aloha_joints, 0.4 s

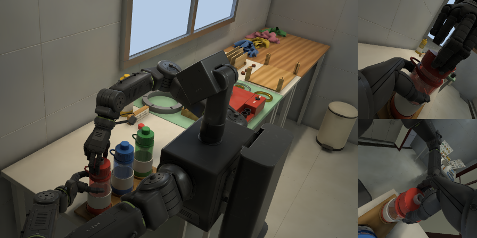R joints 103 16 -89 108 113 -55 -17, 346 118 995, 0 0 -100, -28 96 0, 55, tips 12 5 105, 20 73 106, 6 73 105, -8 34 53, -18 33 48. L joints 61 79 -85 125 160 -34 -19, 349 124 923, -50 -81 -31, -85 52 0, 61, tips 12 -2 105, 20 -77 106, 6 -76 105, -9 -35 47, -18 -35 43. Torso joints 636. Base. Camera -254 817 1736, 39 -77 -51, -85 -52 13
[1.062, 1.381, -1.479, 2.174, 2.790, -0.598, -0.326, 0.76, 0.012, -0.002, 0.105, 0.020, -0.077, 0.106, 0.006, -0.076, 0.105, -0.009, -0.035, 0.047, -0.018, -0.035, 0.043, 1.791, 0.273, -1.549, 1.883, 1.970, -0.960, -0.298, 0.69, 0.012, 0.005, 0.105, 0.020, 0.073, 0.106, 0.006, 0.073, 0.105, -0.008, 0.034, 0.053, -0.018, 0.033, 0.048, 0.636, 0.000, 0.000, 0.000]

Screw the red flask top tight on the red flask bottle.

[1.061, 1.378, -1.480, 2.174, 2.789, -0.595, -0.324, 0.57, 0.014, -0.034, 0.101, 0.019, -0.061, 0.106, 0.005, -0.062, 0.103, -0.009, -0.035, 0.047, -0.018, -0.035, 0.042, 2.126, 0.218, -1.767, 2.128, 1.413, -0.863, 1.112, 0.49, 0.014, 0.037, 0.100, 0.019, 0.057, 0.104, 0.004, 0.059, 0.103, -0.008, 0.034, 0.051, -0.017, 0.033, 0.045, 0.636, 0.000, 0.000, 0.000]
